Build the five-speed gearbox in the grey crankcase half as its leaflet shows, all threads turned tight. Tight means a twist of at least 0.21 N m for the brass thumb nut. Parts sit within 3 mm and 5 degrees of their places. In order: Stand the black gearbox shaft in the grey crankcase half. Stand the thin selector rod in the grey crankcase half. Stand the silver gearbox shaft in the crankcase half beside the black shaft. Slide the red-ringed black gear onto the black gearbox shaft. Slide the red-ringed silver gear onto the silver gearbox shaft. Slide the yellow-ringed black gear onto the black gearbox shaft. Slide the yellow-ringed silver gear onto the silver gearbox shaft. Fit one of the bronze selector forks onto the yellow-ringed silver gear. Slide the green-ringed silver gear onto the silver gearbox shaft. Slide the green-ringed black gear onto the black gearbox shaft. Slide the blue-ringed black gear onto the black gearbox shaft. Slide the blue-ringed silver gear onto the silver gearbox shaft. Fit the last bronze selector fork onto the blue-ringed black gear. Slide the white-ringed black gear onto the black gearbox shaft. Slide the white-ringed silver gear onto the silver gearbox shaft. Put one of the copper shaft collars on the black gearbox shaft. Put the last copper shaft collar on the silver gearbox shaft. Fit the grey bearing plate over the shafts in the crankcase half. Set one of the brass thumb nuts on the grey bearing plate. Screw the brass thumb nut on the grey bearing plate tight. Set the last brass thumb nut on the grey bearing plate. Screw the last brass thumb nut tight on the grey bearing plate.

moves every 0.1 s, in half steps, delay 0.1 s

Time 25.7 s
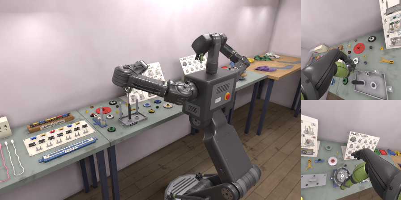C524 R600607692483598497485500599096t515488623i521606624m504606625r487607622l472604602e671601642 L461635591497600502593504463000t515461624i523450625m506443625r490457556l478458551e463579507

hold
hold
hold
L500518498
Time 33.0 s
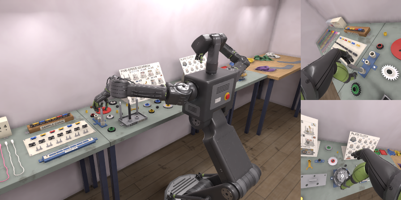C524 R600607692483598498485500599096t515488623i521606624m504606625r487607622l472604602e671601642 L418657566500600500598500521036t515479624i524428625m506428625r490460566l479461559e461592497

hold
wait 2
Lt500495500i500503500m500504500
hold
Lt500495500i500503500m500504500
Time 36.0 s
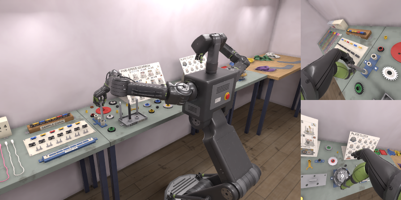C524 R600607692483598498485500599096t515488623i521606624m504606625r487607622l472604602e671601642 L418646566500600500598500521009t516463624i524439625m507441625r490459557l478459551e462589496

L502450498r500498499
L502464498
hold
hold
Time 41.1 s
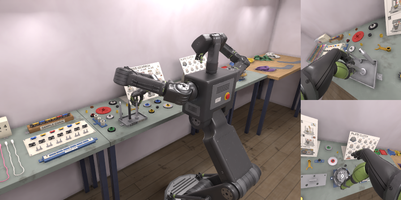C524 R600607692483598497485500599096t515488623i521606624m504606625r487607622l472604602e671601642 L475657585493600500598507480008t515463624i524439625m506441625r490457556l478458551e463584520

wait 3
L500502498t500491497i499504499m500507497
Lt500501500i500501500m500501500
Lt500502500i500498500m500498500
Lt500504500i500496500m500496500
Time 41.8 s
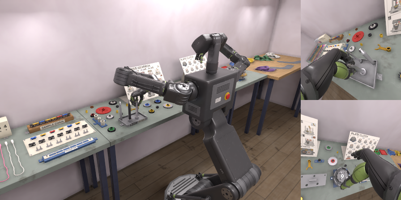C524 R600607692482598498485500599096t515488623i521606624m504606625r487607622l472604602e671601642 L475657585493600500598507480010t515465624i524439625m507441626r490457556l478458551e463584520

Lt500511500i500489500m500488500r500501502l500501501
Lt500512500i500489500m500488500r500504504l501503503
Lt500508500i500495500m500492500r500501505l500501504
Lm500498500r500501503l500501503
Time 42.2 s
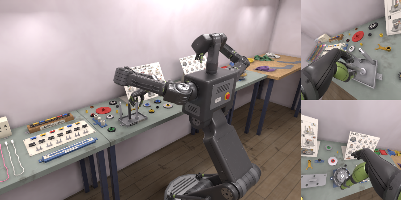C524 R600607692483598497485500599096t515488623i521606624m504606625r487607622l472604602e671601642 L475658585493600500598507480032t515476624i524428625m507430625r490459558l478460553e463584520

Lr500500506l501500506
hold
Lr500501505
Lr500500502l500500501
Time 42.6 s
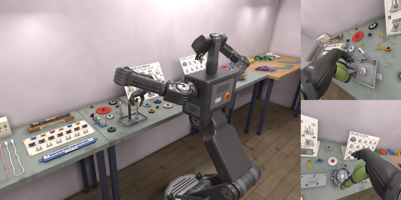C524 R600607692483598498485500599096t515488623i521606624m504606625r487607622l472604602e671601642 L475657585493600500598507480033t515477624i524430625m507429625r490460565l479461559e463584520

hold
hold
L500482496
L500464496
L500450498
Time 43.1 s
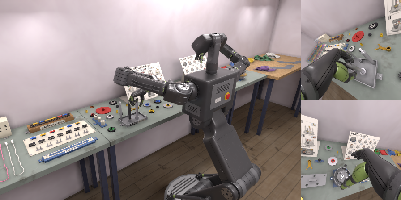C524 R600607692483598497485500599096t515488623i521606624m504606625r487607622l472604602e671601642 L475656585493600500598507480033t515477624i524430625m507429625r490460566l479461559e463584520

L500446498
L500448498e507472488
L500456496
L500474498
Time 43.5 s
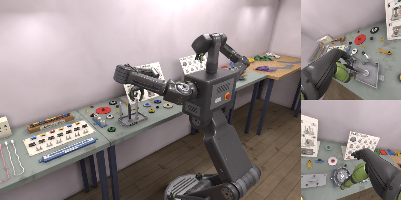C524 R600607692483598498485500599096t515488623i521606624m504606625r487607622l472604602e671601642 L475646585493600500598507480033t515477624i524430625m507429625r490460566l479461559e464579517

hold
hold
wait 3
Lt500504501i499495502m499504498
Lt500514502i497483502m499517486
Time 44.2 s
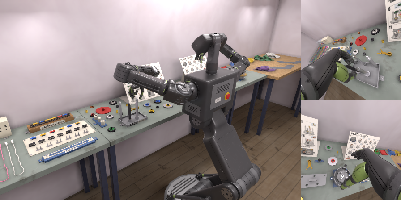C524 R600607692483598497485500599096t515488623i521606624m504606625r487607622l472604602e671601642 L475643585493600500598507480033t515477624i524430625m507429625r490460566l479461559e464577516

Lt500526501i496473501m499527467
Lt500530498i493472497m500521461
Lt500523497i494481496m501510469
Li495492497m501502480
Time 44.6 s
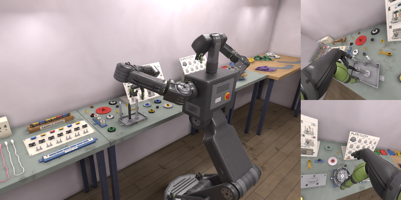C524 R600607692483598497485500599096t515488623i521606624m504606625r487607622l472604602e671601642 L475643585493600500598507480056t515500626i520403627m505455595r490460566l479461559e464577516

hold
hold
L478492499t500495501i500506501m500500498
L450486504t500485501i500512501
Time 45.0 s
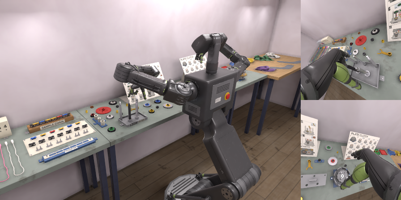C524 R600607692483598497485500599096t515488623i521606624m504606625r487607622l472604602e671601642 L475643585493600500598507480071t515512623i515397624m506457575r490460566l479461559e464577516

L422490507502500498500t500485500i500511500
L402500510506498498500t500487496
L390510511514496497500t500490490i500508489e492526460
L388514511518496495500t501488484i501512482e494524464
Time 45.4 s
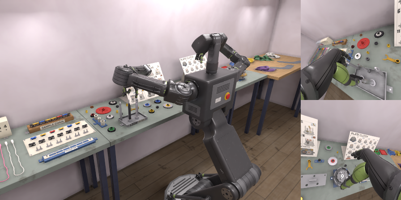C524 R600607692482598497485500599096t515488623i521606624m504606625r487607622l472604602e671601642 L463641587494600500598506480050t515498624i515409626m506457574r490460566l479461559e463581510

L388516511518496495500t501490486i501511484
L390518511518494495500t501493493i501507493
L390524511520494497500t500497498i500501501m500500499
L390526513520496497500t500498499i500503499m500499500
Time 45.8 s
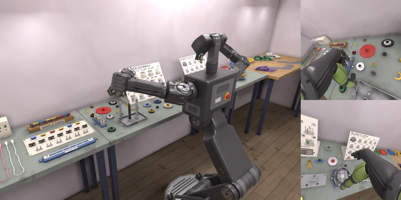C524 R600607692483598498485500599096t515488623i521606624m504606625r487607622l472604602e671601642 L437645591498599513599504485029t516484608i516423608m506457574r490460566l479461559e461586504

L392532513520496497500t500498498i500501498
L396536511520494497500t500498499e495522520
L400546510520494497500i501503499
L404554512520494497500t500495499i501507498m500501498r500500498l500500499
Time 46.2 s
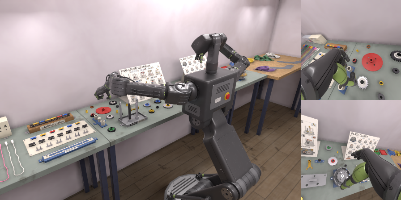C524 R600607692483598498485500599096t515488623i521606624m504606625r487607622l472604602e671601642 L414652594501597526599502488026t516481606i516425608m506456574r490460566l479461559e460592506

L416568510522494497500t500499500i500501500m500501500r499500500l500501500
L430576507524494497500r500500501l500500501
L454574504522494497500t500502500m500500501r500500501
L480564503516494497500
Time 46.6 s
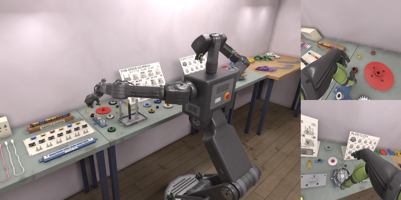C524 R600607692483598498485500599096t515488623i521606624m504606625r487607622l472604602e671601642 L395666597502592540600501493022t516479606i517428607m506457574r490460566l478461559e459602513

L496538502510496500500t500501500i500499500
hold
L502498500
hold
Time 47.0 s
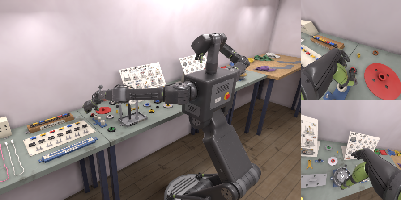C524 R600607692483598498485500599096t515488623i521606624m504606625r487607622l472604602e671601642 L392675598502588547600500495024t516480606i516426607m506457574r490460566l478461560e459608515

hold
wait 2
L502516500
L504536502
L504542502e503516520
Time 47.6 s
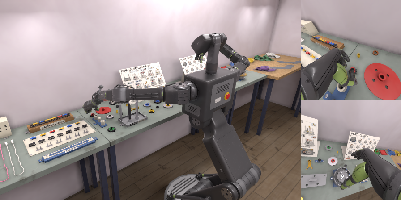C524 R600607692483598498485500599096t515488623i521606624m504606625r487607622l472604602e671601642 L392676598502588547600500495024t516480606i516426607m506457574r490460566l478461560e459609516

L502536500
L500520498
hold
L502498498
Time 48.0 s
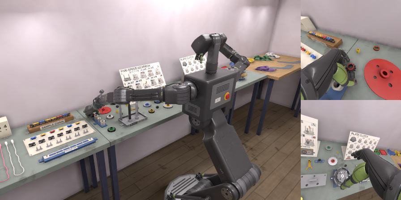C524 R600607692483598498485500599096t515488623i521606624m504606625r487607622l472604602e671601642 L393684598502588547600500495024t516480606i516426607m506457574r490460566l478461560e460612519

hold
hold
Lt501496500i501505500
hold
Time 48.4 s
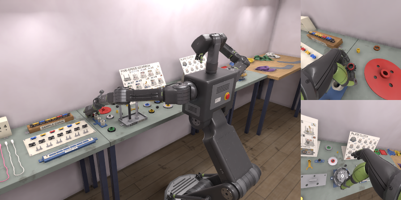C524 R600607692483598498485500599096t515488623i521606624m504606625r487607622l472604602e671601642 L393685598502588547600500495024t516480606i516426607m506457574r490460566l478461560e460612519

Li500505500
Lt500499500i500501500l501500499
Lt500496499i500504499m500500498r500500498l501500498
Lt499501500i500502500m500499500r500500499l501500500
Lt500496499i501506498m500500498r500500499l500500499
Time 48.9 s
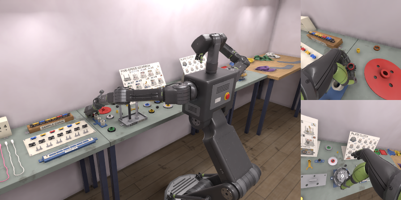C524 R600607692483598498485500599096t515488623i521606624m504606625r487607622l472604602e671601642 L393685598502588547600500495017t517476606i517431607m506457574r490460566l479461559e460612519

Lt500500501i500498501m500500501r500500501l500500501
L502498498
L502500498
L502502498t500501500
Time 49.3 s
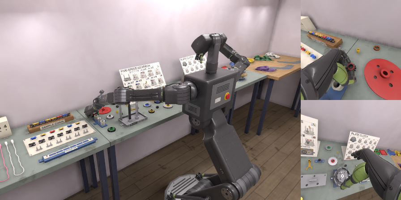C524 R600607692483598498485500599096t515488623i521606624m504606625r487607622l472604602e671601642 L393685598502588547600500495015t517474607i517432608m506457574r490460566l479461559e460612519

L502506500
L502510500
hold
L502502498
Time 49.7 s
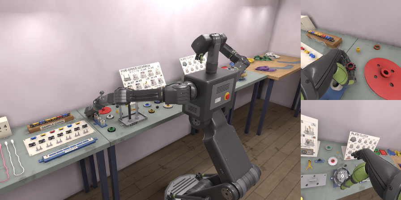C524 R600607692483598498485500599096t515488623i521606624m504606625r487607622l472604602e671601642 L393686598502588547600500495016t517475607i517431607m506457574r490460566l479461560e460613519

Lt501495500i500505500
hold
hold
Lt500501500i500500501
Lt500498498i501504498m500500499r500500499l500500499
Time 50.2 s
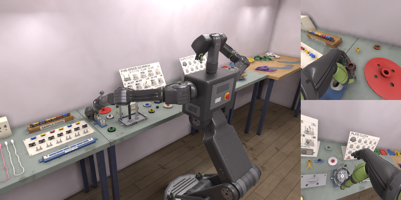C524 R600607692483598498485500599096t515488623i521606624m504606625r487607622l472604602e671601642 L393687598502588547600500495011t518472607i517435607m506457574r490460566l479461560e460613519

Lt500494497i501508497m500500497r500500497l500500497
Lt501490496i502510496
Lm500500497r500500497
Lt501489496i502510496m500500497r500500497l501499498
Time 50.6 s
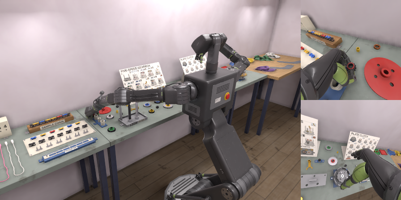C524 R600607692483598498485500599096t515488623i521606624m504606625r487607622l472604602e671601642 L393687598502588547600500495010t518472606i518436607m506456572r490460563l479461557e460613519

Lt500491497i501509497m500500497l501499498
Lt500490496i501510496m500500497r500500497l501499498
L500494498t500489495i501511495m500500497r500500497l500500498
L500488498t501489495m500500497l500500498
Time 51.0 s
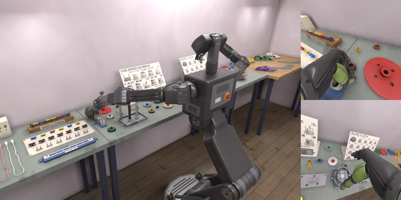C524 R600607692483598498485500599096t515488623i521606624m504606625r487607622l472604602e671601642 L393687598502588547600500495010t518471606i518436608m506456568r490460561l479460555e460613519

L502478498t501491496i502509496m500500497r500499497l500500498
L502470498t500495498i501506498m500500497l500499498
L502468498t500496498i501505498m500499498
L502472498t500495498m500499498r499499499l500499499
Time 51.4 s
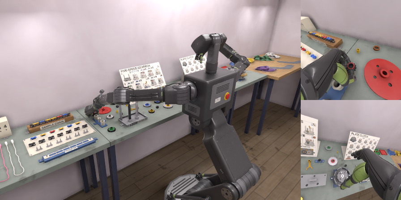C524 R599607692483598498485500599096t515488623i521606624m504606625r487607622l472604602e671601642 L393683598502588547600500495010t518471607i518436608m506456564r490459557l479459552e460612518

L502482500t501494497i501507497m500499499l500499499
Lt501493497r500498499
Lt501492497i502509496
Lt501491496i502510495
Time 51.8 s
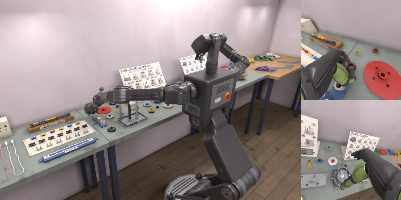C524 R600607692483598498485500599096t515488623i521606624m504606625r487607622l472604602e671601642 L393680598502588547600500495011t518471607i518436608m506455563r490458556l478458551e460610517

Lt501489495i502511494
hold
hold
L498472494500502500500i502511495
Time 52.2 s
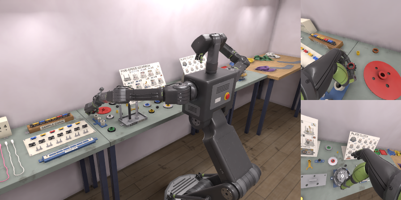C524 R600607692483598498485500599096t515488623i521606624m504606625r487607622l472604602e671601642 L393680598502588547600500495011t518471607i518436608m506455563r490457556l478458551e460610517

L495446488500506500500
L493418482500506500500
Re496500502 L491402476502506500500e499458466
L489392472502506500500e501456466
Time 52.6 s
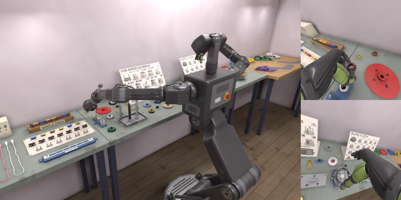C524 R600607692483598498485500599096t515488623i521606624m504606625r487607622l472604602e671601642 L392670597504588547600500493011t518471607i518436608m506455563r490457556l478458551e459606513

L489392470500506500500e503464468
L489394472500506500500e503466476
L487402471500506502500
L489426474500508502500
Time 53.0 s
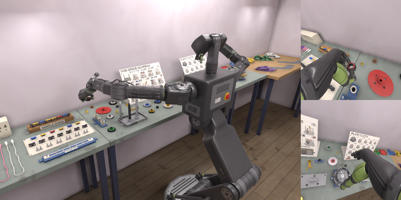C524 R600607692483598498485500599096t515488623i521606624m504606625r487607622l472604602e671601642 L389648591505588547599500488011t518471607i518436608m506455563r490457556l478458551e459597506

L493454480502508500500
L495478488
L498492494
hold
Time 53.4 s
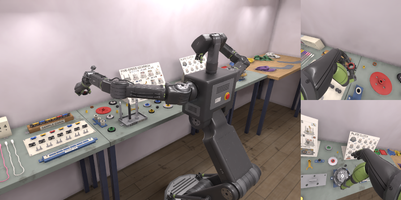C524 R600607692483598498485500599096t515488623i521606624m504606625r487607622l472604602e671601642 L387637587507588547599501484011t518471607i518436608m506455563r490457556l478458551e460595503

hold
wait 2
L504496498
hold
hold
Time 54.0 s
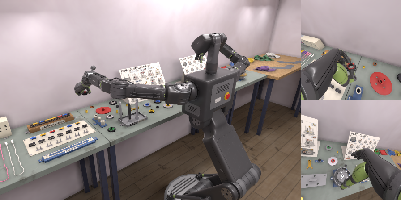C524 R599607692483598498485500599096t515488623i521606624m504606625r487607622l472604602e671601642 L387637587507588548599501484011t518471607i518436608m506455563r490457556l478458551e460595503

hold
B499498501
B498492504
B497484508
B496475512
